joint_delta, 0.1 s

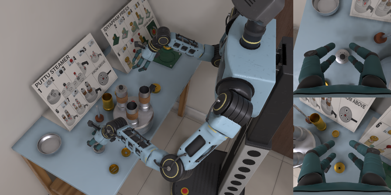R joints 3 11 -8 115 15 -82 87, 512 -189 941, 54 16 -83, 29 -96 0, 33, tips 19 -25 131, 19 25 131, -19 24 131, -19 -24 131. L joints 28 34 -46 82 26 -51 122, 594 227 840, 57 -6 -82, -11 -99 0, 32, tips 19 24 131, 19 -24 131, -19 -24 131, -19 24 131. Torso joints 794. Base. Camera 187 820 2022, 16 -59 -79, -96 -26 0

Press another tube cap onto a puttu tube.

R477509516484509537485500t500500500i500500500m500500500r500500500 L500500500499500500500500t500500500i500500500m500500500r500500500 B500500500
